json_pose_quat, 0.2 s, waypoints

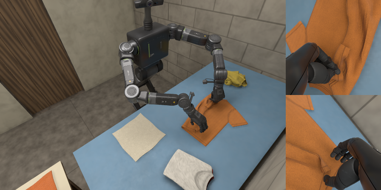R 606 -123 854, 1 0 -100, 94 33 1, 47, tips 15 16 124, 21 77 126, 4 78 125, -13 78 122, -27 80 109. L 523 141 850, -40 22 -89, -79 41 46, 0, tips 11 -50 121, 21 -41 122, 2 -54 128, -12 -47 122, -28 -49 109. Base. Camera 901 -694 1712, -61 39 -69, 61 79 -9
{"right": {"position": [0.606, -0.123, 0.854], "rotation": [0.004, 0.578, 0.816, 0.004], "gripper": 0.047, "thumb": [0.015, 0.016, 0.124], "index": [0.021, 0.077, 0.126], "middle": [0.004, 0.078, 0.125], "ring": [-0.013, 0.078, 0.122], "little": [-0.027, 0.080, 0.109]}, "left": {"position": [0.523, 0.141, 0.850], "rotation": [0.119, 0.503, -0.831, -0.205], "gripper": 0.000, "thumb": [0.011, -0.050, 0.121], "index": [0.021, -0.041, 0.122], "middle": [0.002, -0.054, 0.128], "ring": [-0.012, -0.047, 0.122], "little": [-0.028, -0.049, 0.109]}, "base": [0.000, 0.000, 0.000]}

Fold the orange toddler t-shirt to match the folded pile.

{"right": {"position": [0.607, -0.122, 0.851], "rotation": [0.006, 0.589, 0.808, 0.006], "gripper": 0.046, "index": [0.021, 0.078, 0.126]}, "left": {"rotation": [0.114, 0.508, -0.831, -0.194], "thumb": [0.014, -0.044, 0.123], "index": [0.022, -0.049, 0.125], "middle": [0.004, -0.050, 0.126], "ring": [-0.012, -0.051, 0.122], "little": [-0.028, -0.053, 0.109]}, "base": [0.001, 0.001, -0.001]}
